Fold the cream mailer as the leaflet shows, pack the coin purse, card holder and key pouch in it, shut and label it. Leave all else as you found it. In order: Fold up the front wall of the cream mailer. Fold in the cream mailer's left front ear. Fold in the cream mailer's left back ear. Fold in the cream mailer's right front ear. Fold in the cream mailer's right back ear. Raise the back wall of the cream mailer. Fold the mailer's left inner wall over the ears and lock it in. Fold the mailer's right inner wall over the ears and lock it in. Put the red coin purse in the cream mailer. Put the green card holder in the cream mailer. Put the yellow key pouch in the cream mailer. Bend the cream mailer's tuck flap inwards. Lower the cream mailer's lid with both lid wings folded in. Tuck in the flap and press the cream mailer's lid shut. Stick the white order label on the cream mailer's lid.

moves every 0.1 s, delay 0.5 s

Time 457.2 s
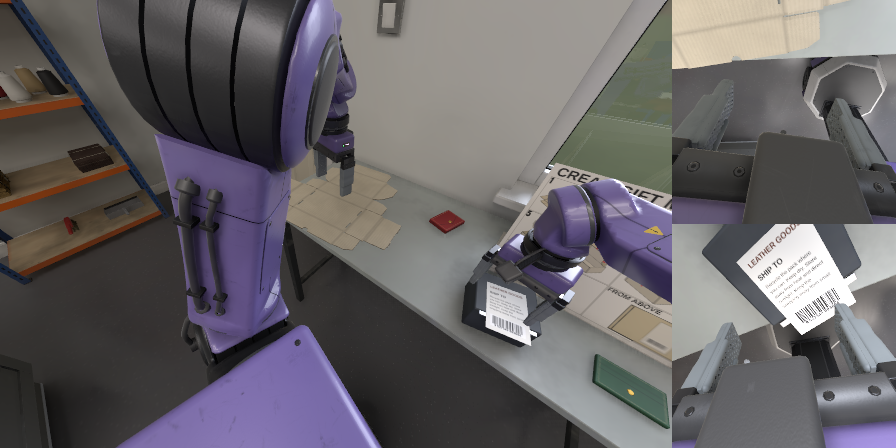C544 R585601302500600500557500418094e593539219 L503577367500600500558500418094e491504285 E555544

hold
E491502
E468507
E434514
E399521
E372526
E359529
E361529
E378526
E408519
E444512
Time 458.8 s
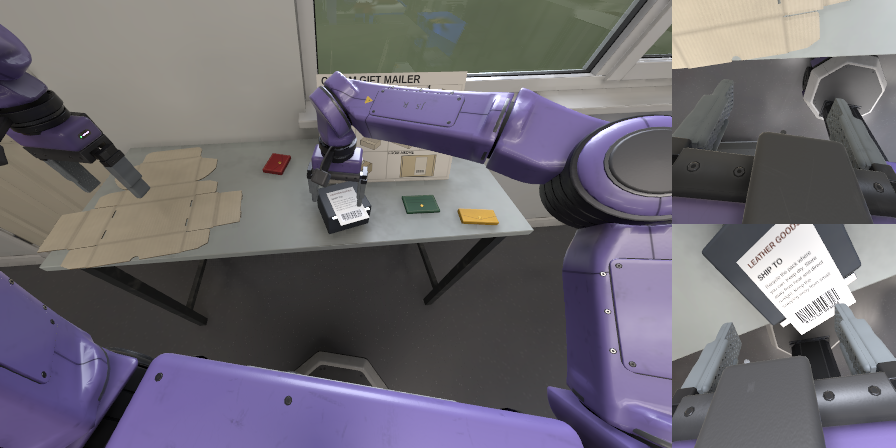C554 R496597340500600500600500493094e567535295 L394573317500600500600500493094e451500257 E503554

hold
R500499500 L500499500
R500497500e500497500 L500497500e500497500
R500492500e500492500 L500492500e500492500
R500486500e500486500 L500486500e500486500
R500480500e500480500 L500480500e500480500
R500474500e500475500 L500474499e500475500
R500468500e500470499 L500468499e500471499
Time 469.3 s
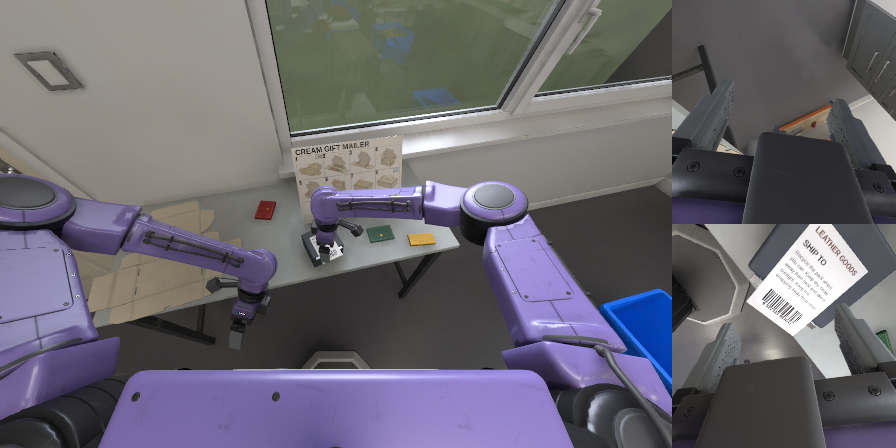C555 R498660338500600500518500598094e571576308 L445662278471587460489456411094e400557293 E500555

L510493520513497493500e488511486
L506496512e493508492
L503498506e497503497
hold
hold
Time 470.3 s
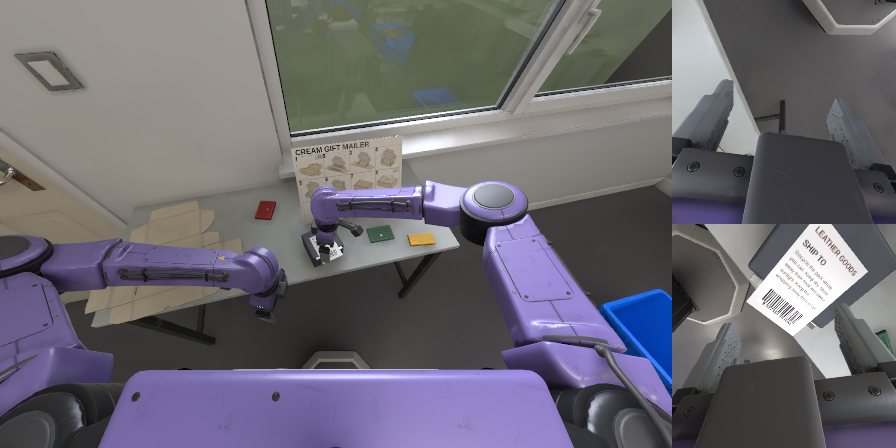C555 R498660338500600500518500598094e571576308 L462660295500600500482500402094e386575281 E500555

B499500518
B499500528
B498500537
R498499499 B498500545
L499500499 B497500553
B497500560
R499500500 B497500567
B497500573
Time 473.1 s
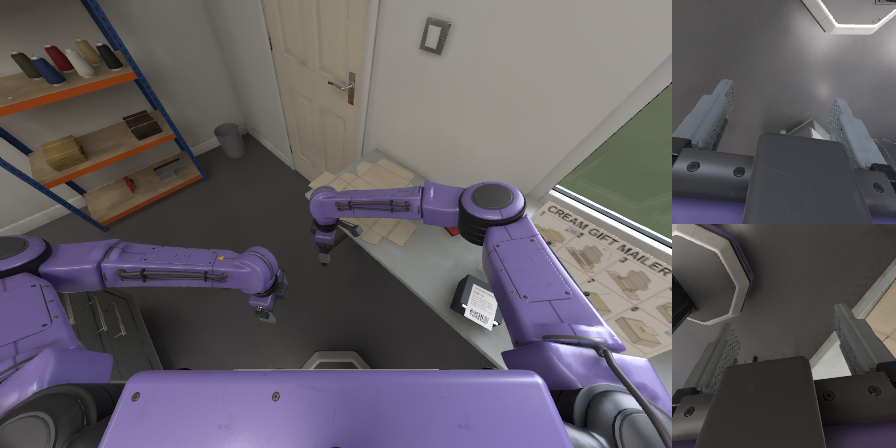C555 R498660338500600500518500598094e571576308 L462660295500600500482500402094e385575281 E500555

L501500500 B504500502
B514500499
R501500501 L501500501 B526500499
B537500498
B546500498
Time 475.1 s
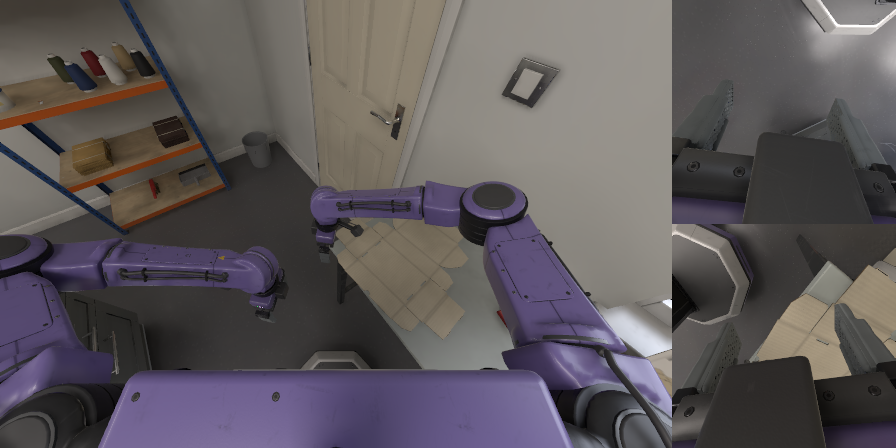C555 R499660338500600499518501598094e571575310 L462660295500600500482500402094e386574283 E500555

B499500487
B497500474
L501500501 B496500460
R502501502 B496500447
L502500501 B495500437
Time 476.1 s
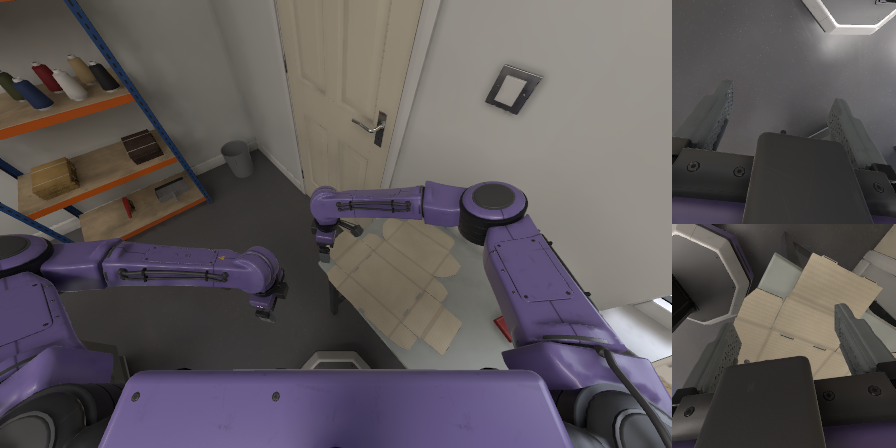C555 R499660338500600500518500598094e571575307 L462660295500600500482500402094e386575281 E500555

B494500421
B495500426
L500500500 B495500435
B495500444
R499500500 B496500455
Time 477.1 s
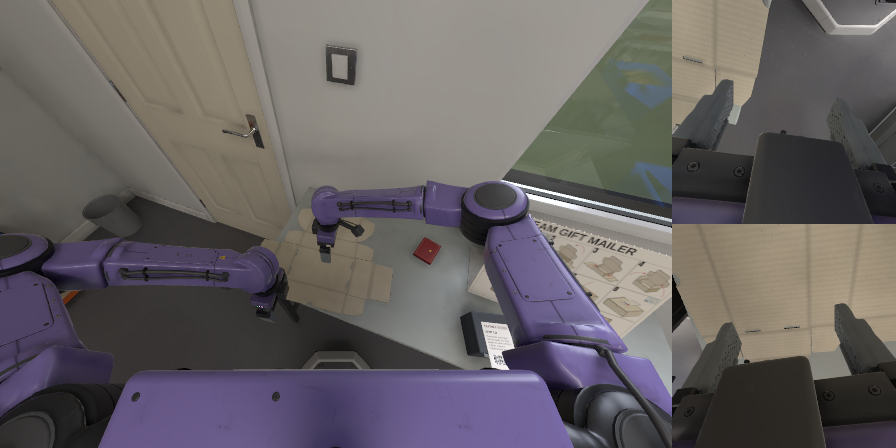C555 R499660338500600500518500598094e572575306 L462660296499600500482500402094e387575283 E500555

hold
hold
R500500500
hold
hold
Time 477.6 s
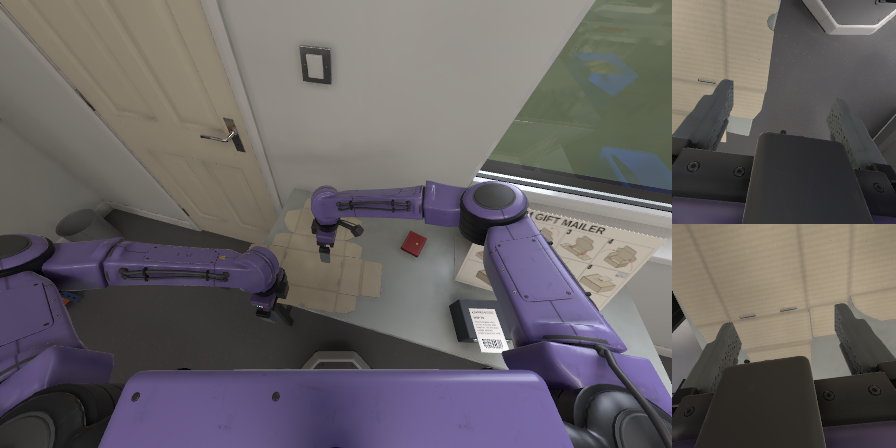C555 R499660338500600500518500598094e571575308 L462660295499600500482500402094e386575281 E500555

R497521504
R495542509 L501503500500500500460
R493561513e474540495 L504518499500500500460
R491567515e470546491 L507536499500500500460
R492563512e471544489 L510551498500500500460
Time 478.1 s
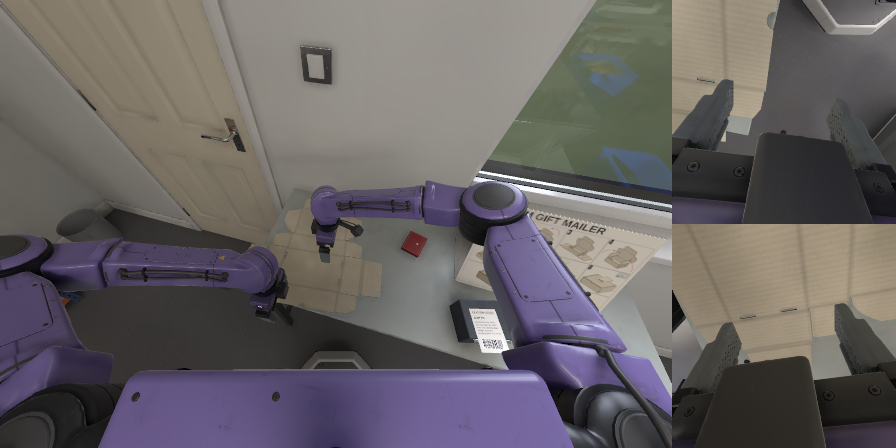C555 R498660339500600500518500598094e571575308 L462660296500600500482500402094e386574281 E500555

R494555509 L512557498500500499460
R497541505 L513558497500500499476
R498530502 L512556498e521533511
R499521501 L509548500
R500517500 L506537503
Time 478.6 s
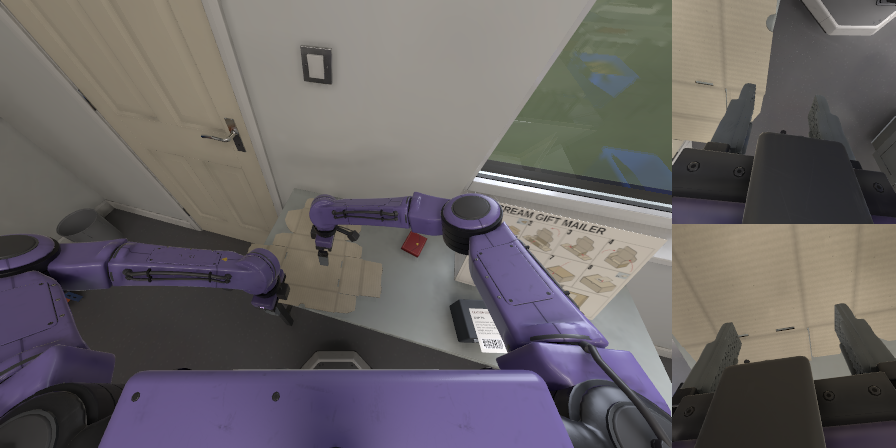C555 R497674342500600499518501598094e564584307 L463664296499600500482500402054e387576283 E500555

R500515500 L503523506
L502512510
L502505514
L502501515
L501500513
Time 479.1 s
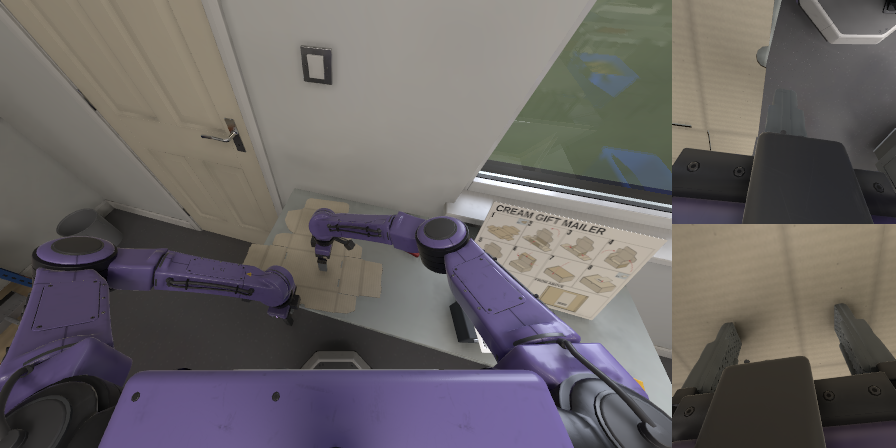C555 R495689344500600500518500598094e557595304 L467685295500600499482499402000e395588289 E500555

hold
hold
L500500506
hold
hold
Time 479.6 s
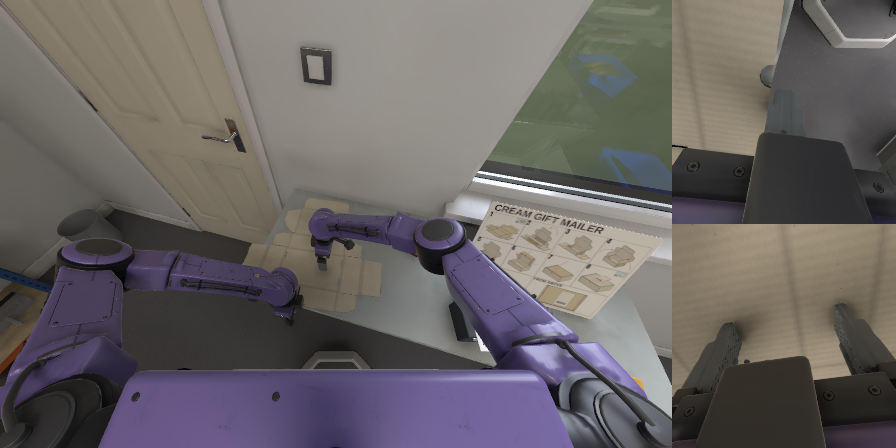C555 R495689346500600500518500598094e556595305 L468691299500600500482500402000e398591291 E500555

L500495507
L500490507501500499500
L500484509503500497500
L500480511506500495500
L501478515508500493500e481492486
L502475519509500492500
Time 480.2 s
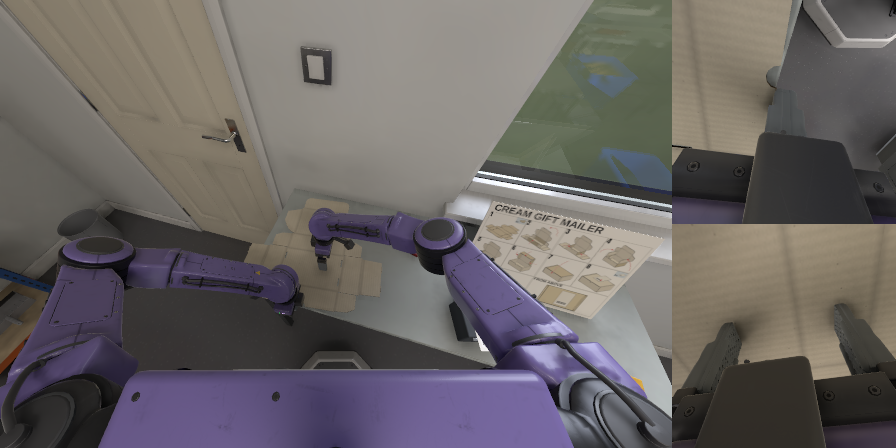C555 R495689346500600500518500598094e556595305 L468690300500600499482499402000e398591292 E500555

L503475524510500491500
L504476529510499491500
L505479535510499491500
L506484540510498491500
L507492543509498492500
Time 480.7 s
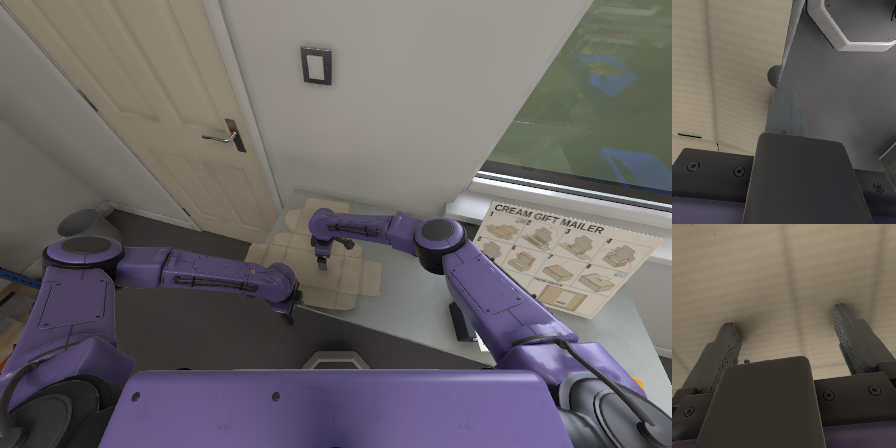C555 R495689346500600500518500598094e556595305 L469684301504600504483505402000e394587289 E500555

L507500544509498492500
L506507542509498494500
L505512539509498495500e506511503
L504516534507498497500
L502515527
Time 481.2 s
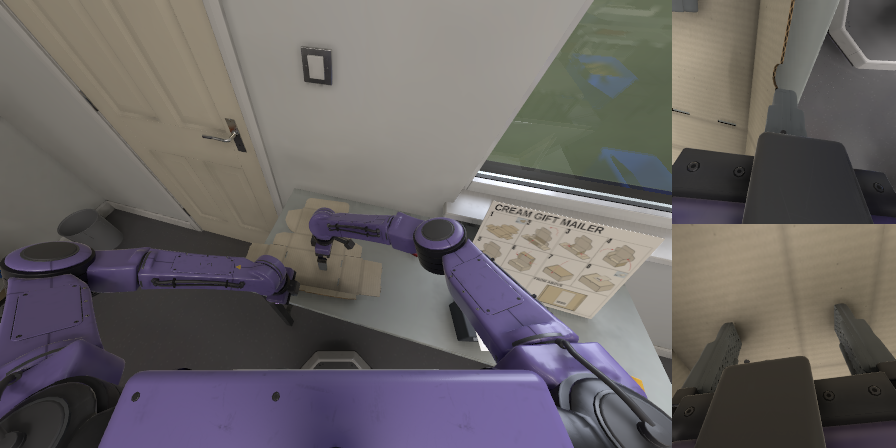C555 R495689346500600500518500598094e556595305 L470676309515598514484517403000e389584286 E500555

L497493517
L488470505501500501500
L472462493499500504500
L456470481496501507500e470477468
L443487473493501509500e468485459
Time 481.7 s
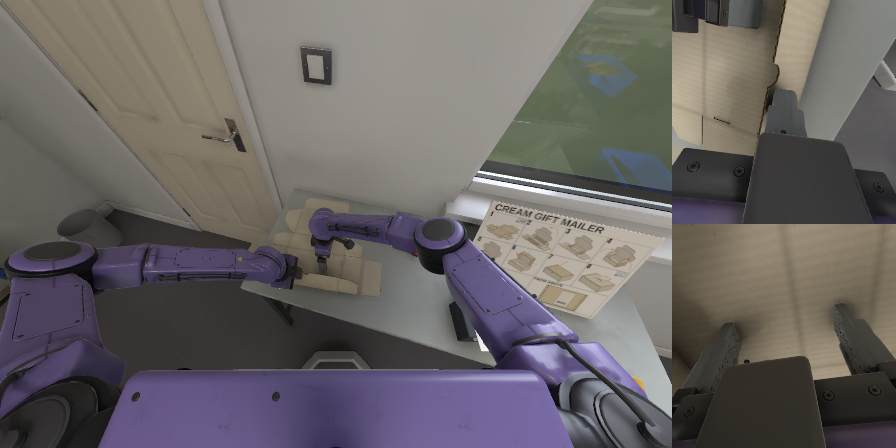C555 R495689346500600500518500598094e556595305 L473677322522594525488528405000e390585287 E500555

L435499469491501511500
L432506468490501511500
L434509469490501512500
L450508477
hold
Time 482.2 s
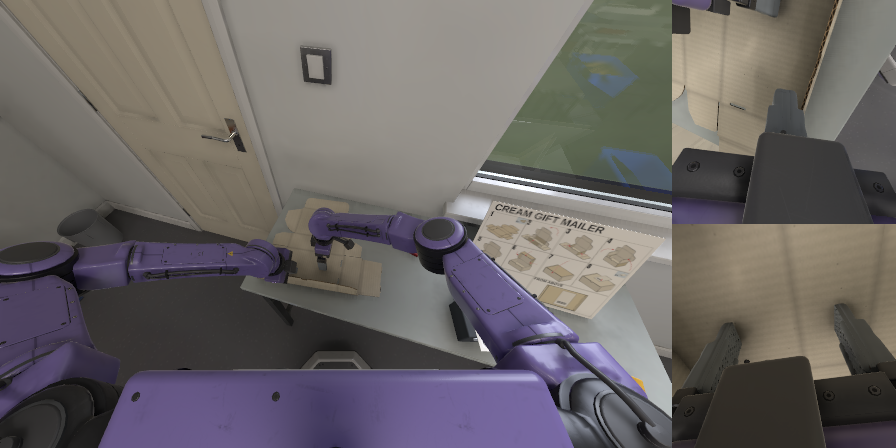C555 R495689346500600500518500598094e556595305 L467669323519594527487529405000e386581283 E500555

L486503494
L495502499498500501500
hold
hold
hold
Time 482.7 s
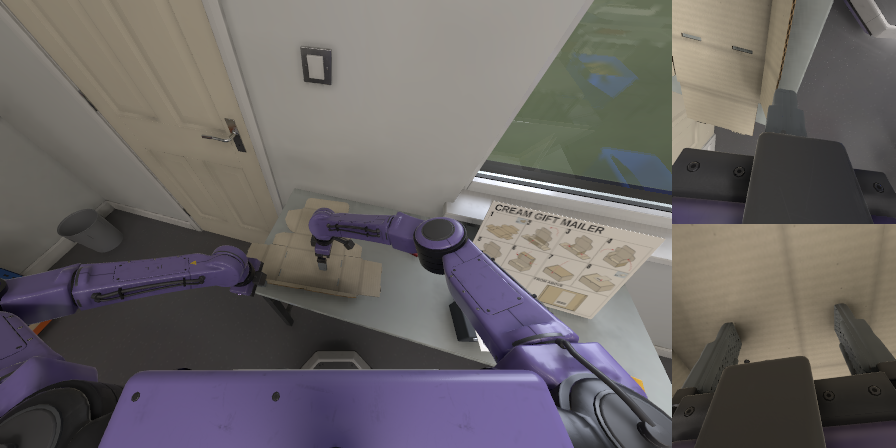C555 R495689346500600500518500598094e556595305 L444670311507598517483518403000e376577267 E500555

hold
hold
L499502504
L499503506
hold
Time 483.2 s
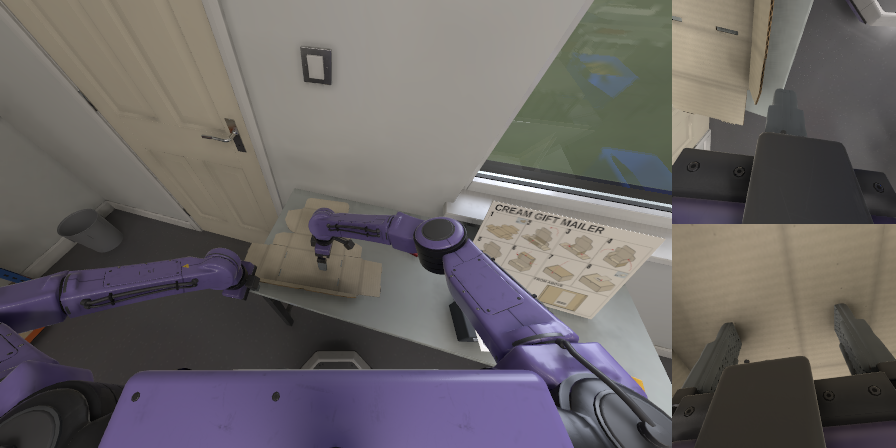C555 R495689346500600500518500598094e556595305 L440670309505599514483515403000e375577264 E500555

hold
L499502504
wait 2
L498512507507500498500
L497522510514499496500
L496531512520499494500
L496533513522499493500
L496528518520500494500
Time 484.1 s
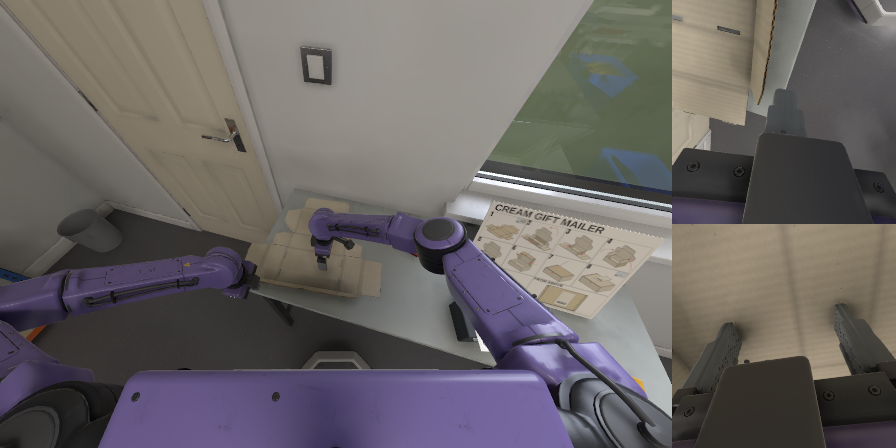C555 R495689346500600500518500598094e556595305 L440671310505599514483515403000e375577265 E500555

L496521523516501495500
L497511527511501496500
L499503528
L502498528
L506495528
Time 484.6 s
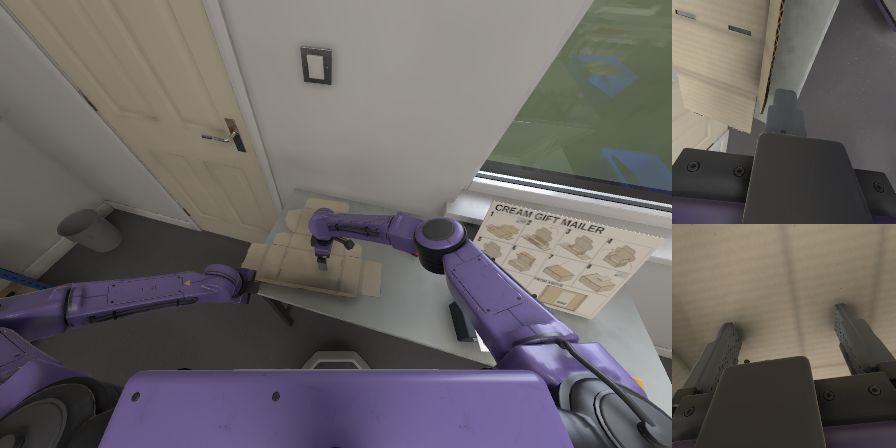C555 R495689346500600500518500598094e556595305 L439680314510593535486536408000e374580262 E500555

L511494528e508503517
L517494526
L523495523
L527497518
L529498514
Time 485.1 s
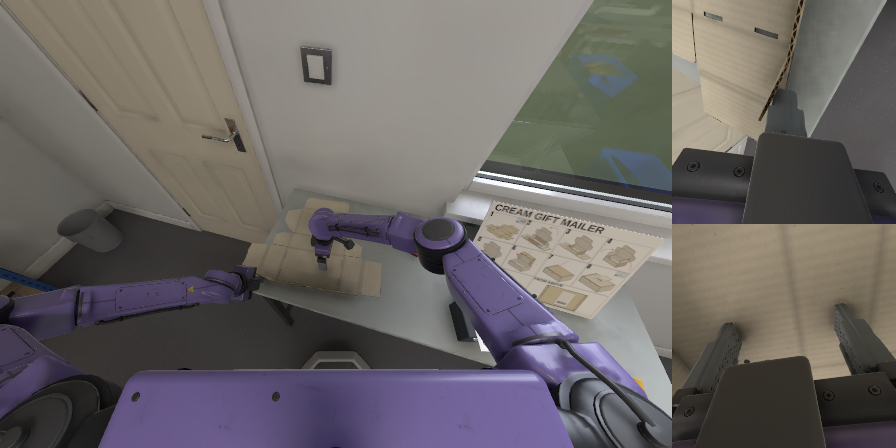C555 R495689346500600500518500598094e556595305 L439681323513589544486546412000e375581265 E500555

L529500509
L529501503
L528503497
L528505491
L525508485
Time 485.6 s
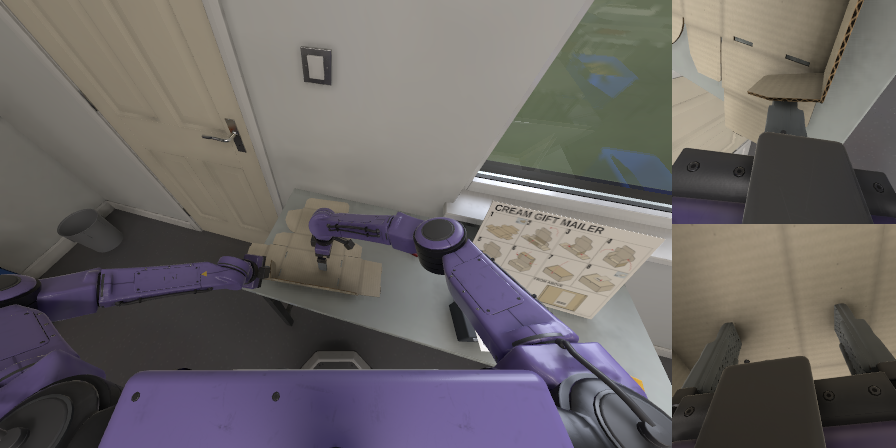C555 R495689346500600500518500598094e556595305 L446679329513589544486546412000e379583271 E500555

L521511480
L515511478498500500500
L504499487492500502500
L493484499485500504500e499483505
L484470510479501505500e497472505
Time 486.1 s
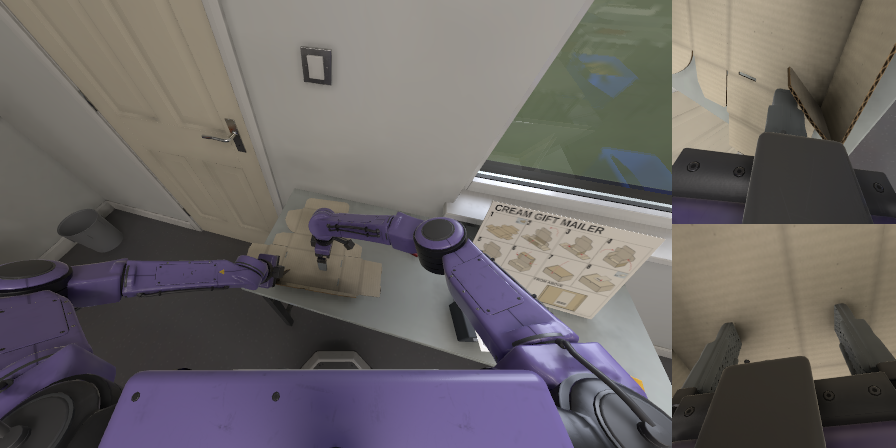C555 R495689346500600500518500598094e556595305 L457679329513589544486546412000e384585278 E500555

L479464517476501506500
L476465526475499505500
L474471536477497505500
L472484548481494503500
L471497558486491503500e519494522
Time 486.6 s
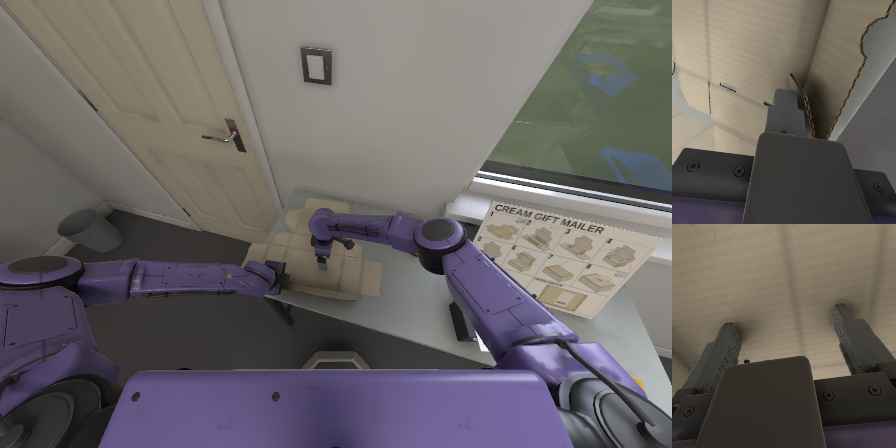C555 R495689346500600500518500598094e556595305 L460679323511592538485539409000e386586281 E500555

L470508564490489502500e524503525
L469515566492488502500e528511526
L471523565494489502500e532517526
L472531562495490502500e538524527
L476542556e541532524
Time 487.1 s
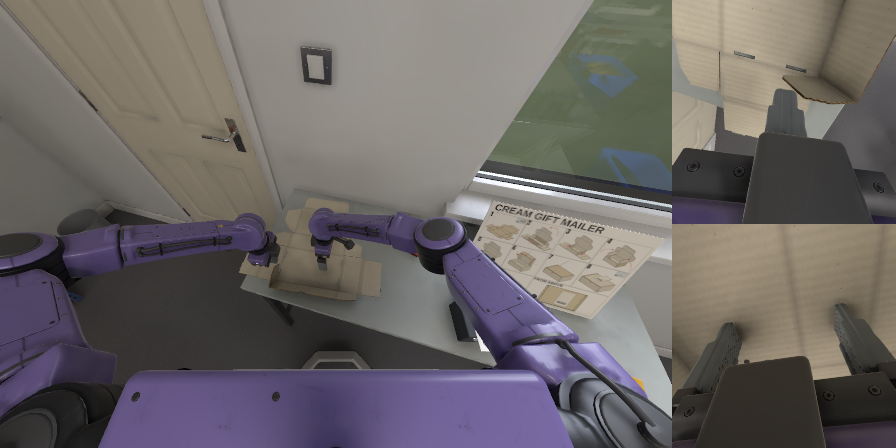C555 R495689346500600500518500598094e556595305 L450668336504600509488509401000e388575286 E500555

L480550549
L487550535
L495544522
L502530510
L507517504
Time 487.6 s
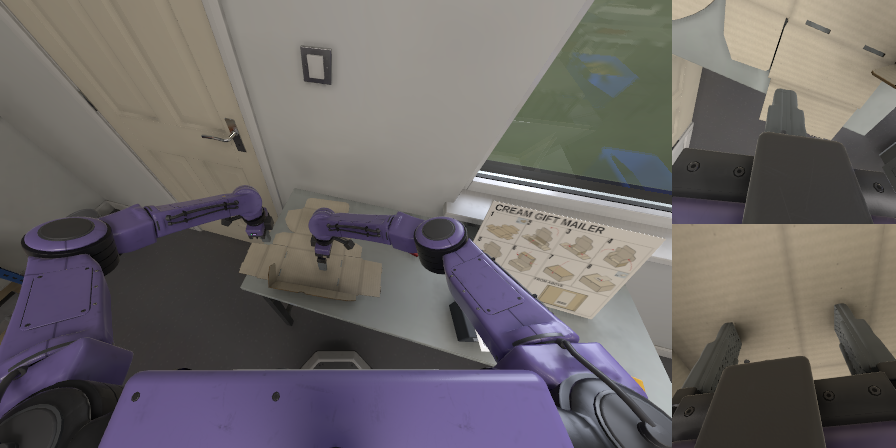C555 R495689345500600500518500598094e556595305 L440674357501600501500501400000e398579294 E500555

L510508501
L511503501
L510503501
hold
hold
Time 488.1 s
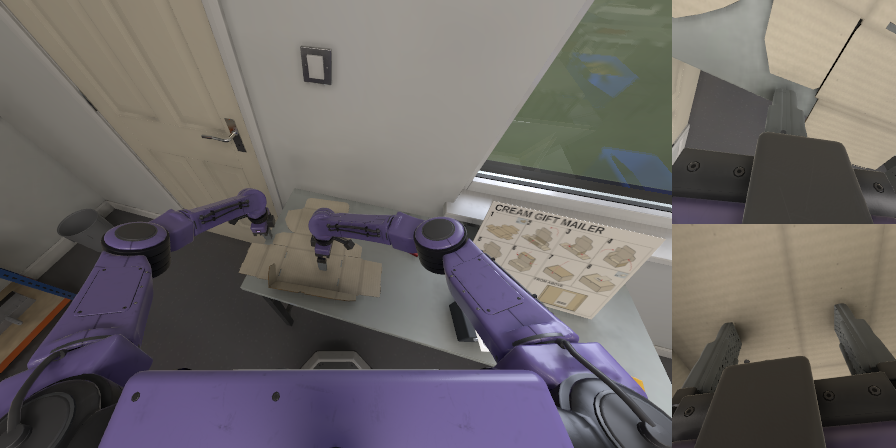C555 R495689345500600500518500598094e556595305 L437689367500600500502500400000e412591300 E500555

hold
L506498501
L506493501
L508486501
L511481501
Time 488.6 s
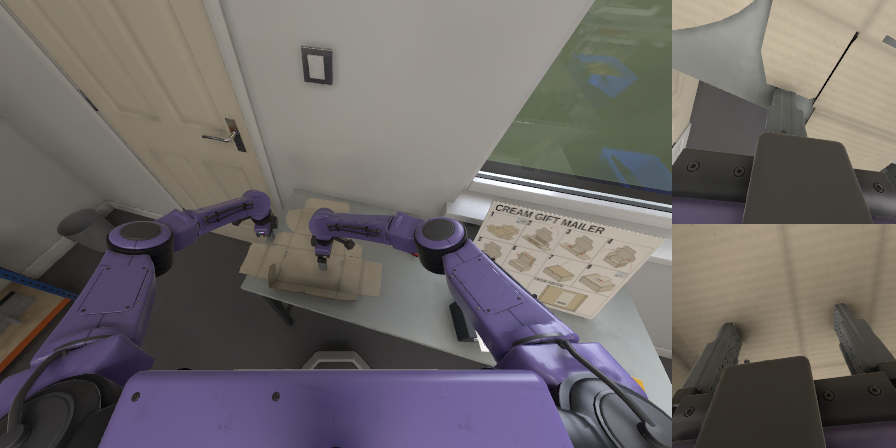C555 R495689346500600500518500598094e556595305 L439690367499600501502501400000e413591301 E500555

L516477500e491487498
L522474499
L530475498499503498500
L538479496499507498500
L538484497499511499500
L541492496499513499500
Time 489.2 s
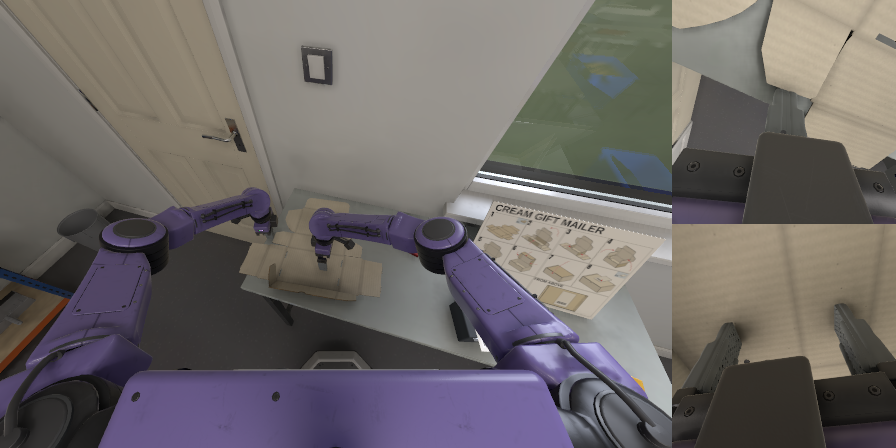C555 R495689346500600500518500598094e556595305 L440686367498600501502501400000e412589301 E500555

L543503496499514500500e520504508
L543512496499513500500
L537521497
L528527498500506500500
L518530499
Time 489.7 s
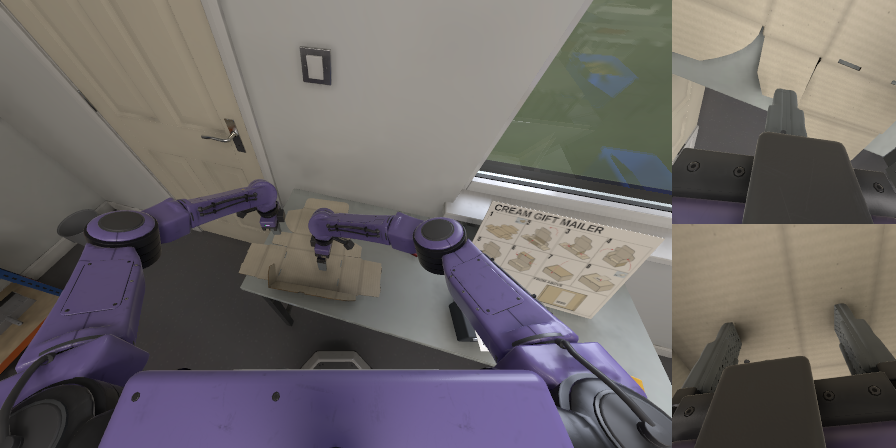C555 R495689346500600500518500598094e555595304 L450677365500600501497501400000e411584302 E500555

L511525499
L512502496
L516478488e491485501
L513473474e477479497
L506484459e470483493
